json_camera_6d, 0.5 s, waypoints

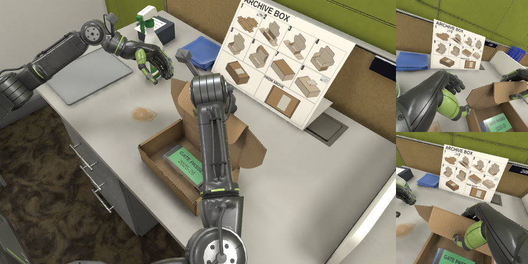R 17 -59 826, -38 38 84, 74 -42 52, 31, tips 18 24 124, 21 70 125, 4 71 125, -12 71 121, -28 70 110. L -105 -163 922, 51 86 1, -74 45 -50, 40, tips 15 -19 124, 21 -74 125, 4 -74 125, -12 -74 122, -28 -77 109. Base. Camera 781, 1 -65 -76
{"right": {"position": [0.017, -0.059, 0.826], "rotation": [-0.557, -0.822, 0.123, 0.740, -0.424, 0.522], "gripper": 0.031, "thumb": [0.018, 0.024, 0.124], "index": [0.021, 0.070, 0.125], "middle": [0.004, 0.071, 0.125], "ring": [-0.012, 0.071, 0.121], "little": [-0.028, 0.070, 0.110]}, "left": {"position": [-0.105, -0.163, 0.922], "rotation": [0.434, -0.247, -0.866, -0.740, 0.451, -0.499], "gripper": 0.040, "thumb": [0.015, -0.019, 0.124], "index": [0.021, -0.074, 0.125], "middle": [0.004, -0.074, 0.125], "ring": [-0.012, -0.074, 0.122], "little": [-0.028, -0.077, 0.109]}, "base": [0.000, 0.000, 0.000]}

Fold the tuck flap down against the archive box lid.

{"right": {"position": [0.018, -0.058, 0.827], "rotation": [-0.551, -0.826, 0.120, 0.741, -0.419, 0.525], "gripper": 0.009, "thumb": [0.016, 0.037, 0.121], "index": [0.021, 0.063, 0.124], "middle": [0.004, 0.066, 0.124], "ring": [-0.012, 0.070, 0.121], "little": [-0.027, 0.069, 0.110]}, "left": {"position": [-0.105, -0.162, 0.921], "rotation": [0.434, -0.247, -0.866, -0.740, 0.451, -0.500], "gripper": 0.040, "thumb": [0.015, -0.019, 0.124], "index": [0.021, -0.074, 0.125], "middle": [0.004, -0.074, 0.125], "ring": [-0.012, -0.074, 0.122], "little": [-0.027, -0.076, 0.109]}, "base": [0.000, 0.000, 0.001]}
